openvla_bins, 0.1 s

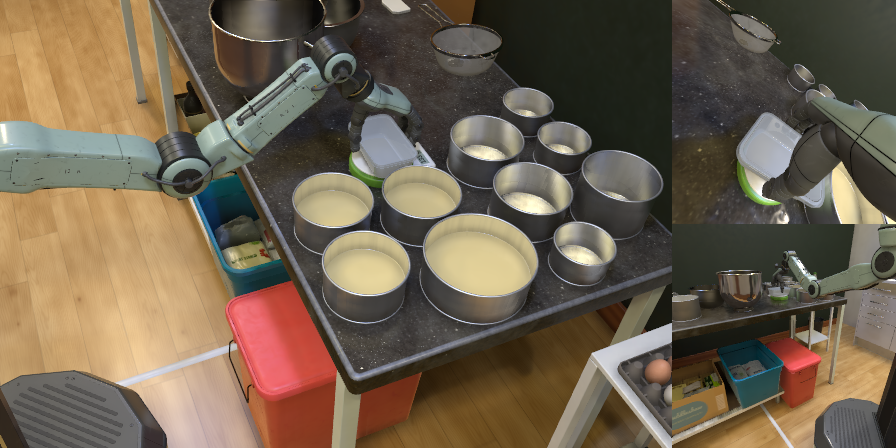R 92 -180 1579, -4 71 70, 92 -26 31, 91, tips 19 0 148, 28 112 150, 6 110 149, -16 110 145. Camera 1698, 4 -71 -70

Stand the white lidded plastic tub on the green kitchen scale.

128 128 128 128 128 128 221 128 125 128 128 131 128 128 131 128 128 132 128
